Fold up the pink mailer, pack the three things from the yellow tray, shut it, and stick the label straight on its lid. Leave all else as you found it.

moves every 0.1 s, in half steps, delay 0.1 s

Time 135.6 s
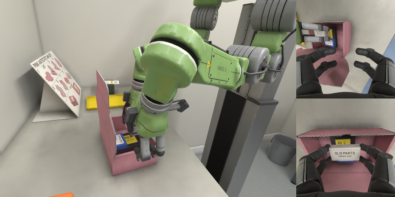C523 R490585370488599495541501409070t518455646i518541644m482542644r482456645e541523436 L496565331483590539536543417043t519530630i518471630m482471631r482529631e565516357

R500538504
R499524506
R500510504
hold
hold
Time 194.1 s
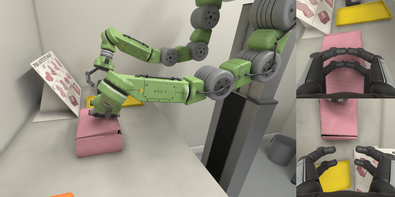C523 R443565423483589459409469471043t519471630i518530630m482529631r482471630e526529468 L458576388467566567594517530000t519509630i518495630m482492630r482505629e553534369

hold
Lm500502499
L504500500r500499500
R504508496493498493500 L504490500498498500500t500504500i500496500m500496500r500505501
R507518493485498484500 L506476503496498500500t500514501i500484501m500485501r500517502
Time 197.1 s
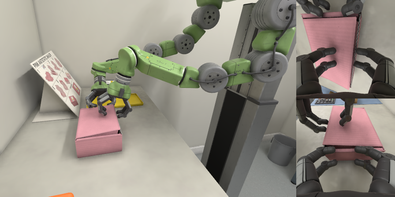C523 R449587413524557421405499470042t518470630i518528630m482529631r482471630e505525471 L463582393470595491590531529043t519530631i518471631m482470631r482530630e557534388

Rt500501502i500505503 L494500497
L496496498t500499500
Ri500505503 L496492498r500499500
Rt499501502 L494486497t499498500
L494482497t499497500
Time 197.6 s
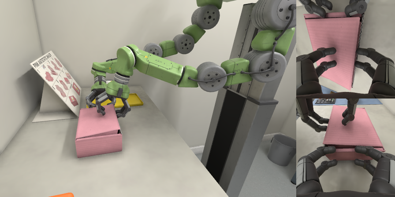C523 R449587413524556421405499470042t519471630i518528630m482529631r482471630e505525471 L463581393470595491590531529044t519531631i518471631m482470631r482530631e556533388

Ri500506503 L494480497t500498500i500504499m500504499r500496499
L492480495t500496499i500509497m500509497r500491497
Rt500500502 L492480495i500509497m500509497r500491497
L492480497t500498499i500504498m500504498r500495498
L490486497t500498499i500502500m500502500r500495499
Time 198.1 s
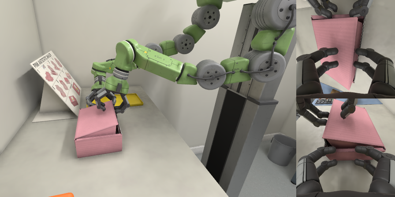C523 R449587413524556421405499470042t518471631i518529631m482529631r482471630e505525471 L462576392470595491590531529033t518528630i518478628m482478628r482526629e555531388

L490488497t500499500i500499501m500499501r500498500
Ri500506503 L492492497t500500501i500498502m500498502r500498501
Lr500499501
Rt499499502 Li500498501m500498501
Lr500499500
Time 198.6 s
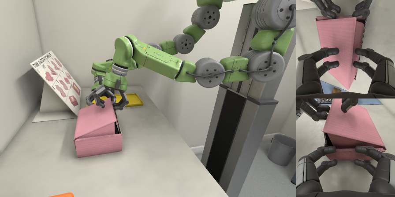C523 R449587413524556421405499470042t518471631i518529631m482529631r482471630e505525471 L461573392470595491590531529036t518529631i518477630m482476630r482528630e554530388

L496502498t500500499i500498500m500498500
Ri500506502 L494496495
L492488495
L490482495498500502500
L488478495498500504500
L486476495r500498500
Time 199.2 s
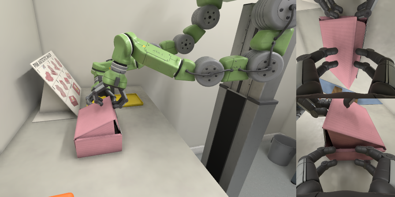C523 R449587413525556421405499470043t518471631i518529631m482529631r482471630e505525471 L460570391469595490590532529038t518529630i518475630m482474630r482529630e553529388

Rt500498501 L486478495500500504500
Ri500506502 L484480494497500508500
L484480494497500510500
R506520501t500498502 L486482495497502510500
L488484495497502510500
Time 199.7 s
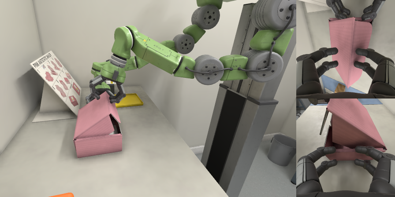C523 R449587413524557421405499470043t518471630i518529630m482529631r482471630e505525471 L457563391464592488588538528038t518529630i518475630m482474630r482529630e552528388

L498484498497500510500t500500501
L512480499499500510500i500496501m500497501r500500501
L528472497503504514500
L539462494506508521500m500496501r500502501
Ri500507503 L545454490508510523500i500498500m500498500r500501500
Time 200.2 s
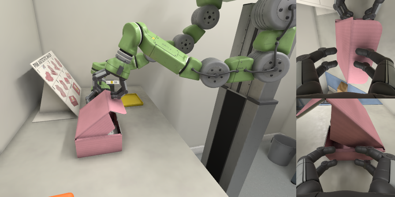C523 R449587413525556421405499470043t519470630i518529630m482529631r482471630e505525471 L461556390452587490583549527041t518529631i518472631m482472631r482529631e562531387

Re502504498 L547452489510512525500e570530483
Rt500498503 L541456488510510523500
L535462489508508521500
L521476494505506513500
hold
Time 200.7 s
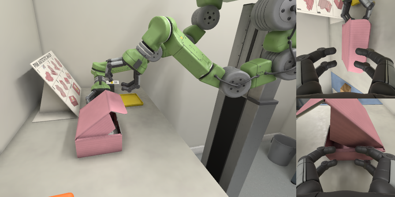C523 R449587413525557421405499469043t519471630i518530630m482529631r482471630e505525471 L471545388436577501575562524042t518529631i518471631m482471631r482529631e577536384

L498500500
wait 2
Ri500507503
Rt499497503 L498502500
L494504497
hold
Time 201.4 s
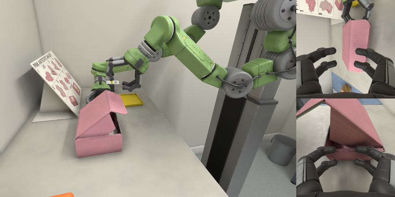C523 R449587413525556421405499470043t518471631i518530631m482529631r482471630e505524471 L471545388436577501575562524042t518529631i518471631m482471631r482529631e577536384

hold
hold
L512510497499502510500
Ri500506503 L529522493496504522500
L541532488495504530500
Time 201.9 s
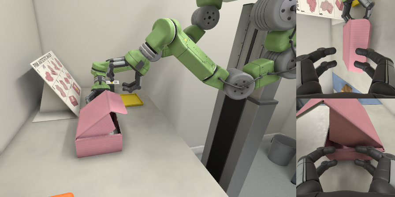C523 R449587413525556421405499470044t518470631i518530631m482529631r482471630e505524471 L473547387431572501571567522042t518529631i518471631m482471631r482529631e583540384

L546532486495504534500
L548534487492504535500
L548534487492504535500
Rt500498502 L544536486492506535500
L535538487492506535500
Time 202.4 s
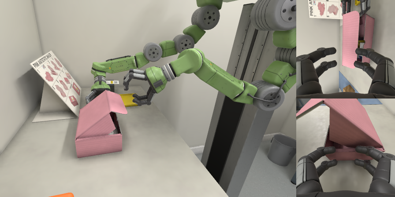C523 R449587413524556421405499470044t518470631i518530631m482529631r482471630e505524471 L485555384412548501548587515042t518529631i518471631m482471631r482529631e613548383

Ri500505502 L519546488492506537500
L505552488490506537500
L493554487490506535500
L487552487493504533500
L478538482493502527500
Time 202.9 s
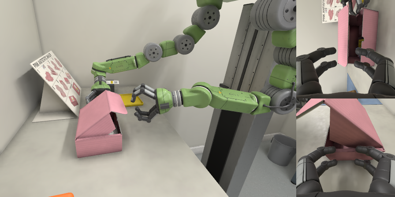C523 R449587413524557421405499470044t518471631i518530631m482529631r482471630e505525471 L487566381402518504519598506042t518529631i518471631m482471631r482529631e624552386

Ri500504502 L468522481494500518500
L456502482497500510500
L451490485
L453486485
Ri500504502 L461484488500502498500
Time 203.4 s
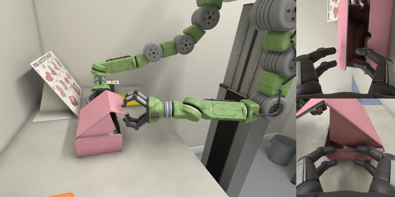C523 R449587413524557421405499470044t518470631i518530631m482529631r482471630e505524471 L476567376401509504509599504042t518529631i518471631m482471631r482529631e614558386

L471476491503506492500
L480464494506508484500
L482454494508510477500
Ri500503502 L480452494511512473500
L475456491513516473500
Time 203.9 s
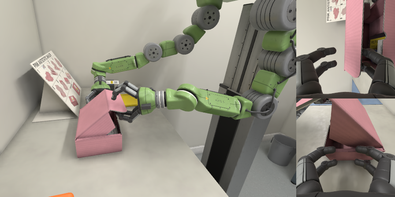C523 R449587413524556421405499470044t518470631i518530631m482529631r482471630e505524471 L471557375403523512524597508043t518529631i518471631m482471631r482529631e604556385

L469460491515518473500
L465464488517518472500
L463468488517516472500t500500499
L461470488517516472500
L461470488517518472500
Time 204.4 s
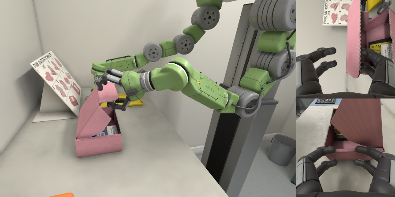C523 R449587413524557421405499470044t518470631i518530631m482529631r482471630e505524471 L462549373415542531548586517043t518530631i518471631m482471631r482529631e582552378

L459472486519516472500
L457476484521514472500
L453478485521514472500t501499500
L453480485519512472500
Rt500499502i500503501 L451482483519510472500
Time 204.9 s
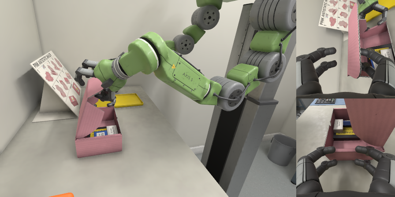C523 R449587413524557421405499470044t518470631i518530631m482529631r482471630e505524471 L451543369432554550570567523043t519530631i518471631m482471631r482529631e558539367

L449486483519508472500
L447490483519506472500
L447492483519506472500
L449496485517504474500
L455498486514502477500
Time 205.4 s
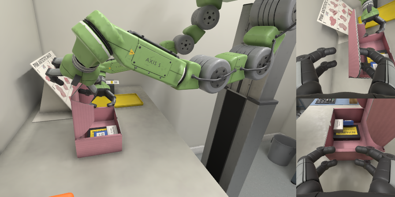C523 R449587413525557421405499469044t519470630i518530630m482529631r482471630e505525471 L438541365450559564586543527043t519530631i518471631m482471631r482529631e538520357

L473498491508502485500t499498500
Rt499500503 L488498497503500494500
Ri500503502 L498500500
hold
Ri500502502 Lt500500499
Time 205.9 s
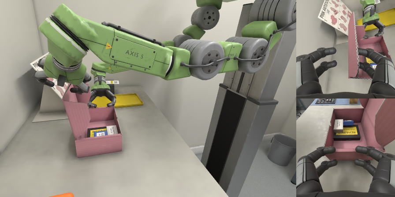C523 R449587413525556421405499470044t518471631i518530631m482529631r482471630e505524471 L435540364455560566589536528042t518529631i518471631m482471631r482529631e533514354

hold
R508514503
R514504505504500500500
R517492508506500503500
R521476506509500507500t500498501i500500501
R526464501511500513500i500498499e553520497
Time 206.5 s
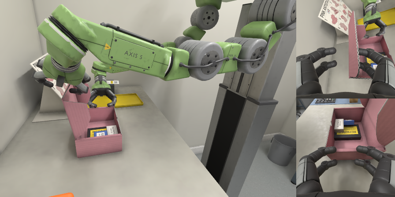C523 R451586414524559423405500470046t518471633i518532632m482529631r482471630e511527472 L434541364455560566589536528042t518529630i518471631m482471631r482529631e533514354

R529460493512502519500t501500498e561526494 Le498502500
R532466485516502526500i500498498 Lt500500501
R530470481517502530500
R529474475519502528500t500500499
R525478470520504524500
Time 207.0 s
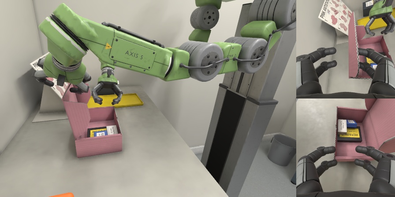C523 R457578411508573432406483471043t519471631i518530630m482529631r482471630e529533470 L435540364455560566589536528043t518529631i518471631m482471631r482529631e533515354

R520484464524504520500
R514494455528506517500
R509498447531508513500
R506502444533508509500
R498508440533508507500 Lt500500499
